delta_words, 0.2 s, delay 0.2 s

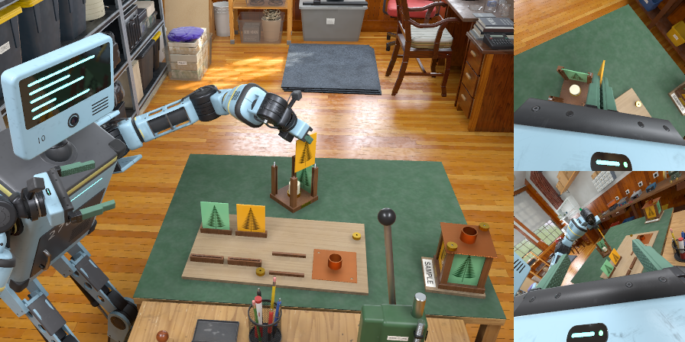R -360 613 901, 82 7 57, 51 35 -78, 110. L 143 757 1347, 54 72 44, 63 0 -77, 2. Base. Camera 1028, -1 54 84, 100 2 0

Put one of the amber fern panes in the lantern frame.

R right 0 L right 4 down 8 away 26 tipnear 1 tipleft 2 close 2 B500500500
